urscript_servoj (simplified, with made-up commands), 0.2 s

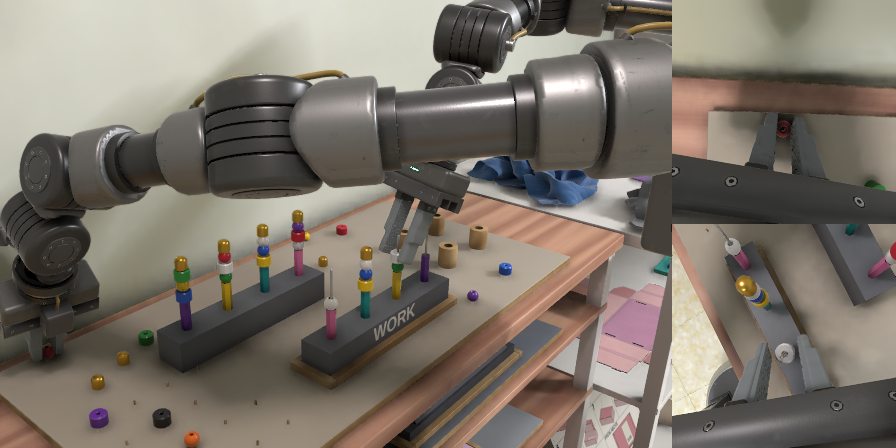R joints 96 -15 -97 91 -60 -7 -59, 421 209 125, 11 41 -91, 96 -27 0, 29. L joints 85 42 -114 35 -44 23 87, 706 562 28, 41 -8 -91, -18 -98 0, 15. Torso joints 698. Base. Camera -70 906 521, 60 -70 -39, -76 -65 0
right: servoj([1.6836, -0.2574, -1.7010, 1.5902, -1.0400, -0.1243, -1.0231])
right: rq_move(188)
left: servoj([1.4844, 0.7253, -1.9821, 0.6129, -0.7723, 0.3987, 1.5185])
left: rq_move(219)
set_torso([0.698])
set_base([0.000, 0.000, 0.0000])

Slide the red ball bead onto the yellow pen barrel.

right: servoj([1.7246, -0.2591, -1.6705, 1.5934, -1.0730, -0.0854, -1.0030])
right: rq_move(179)
left: servoj([1.5353, 0.7455, -1.9906, 0.6520, -0.8097, 0.4096, 1.4787])
left: rq_move(232)
set_base([0.000, 0.000, -0.0002])
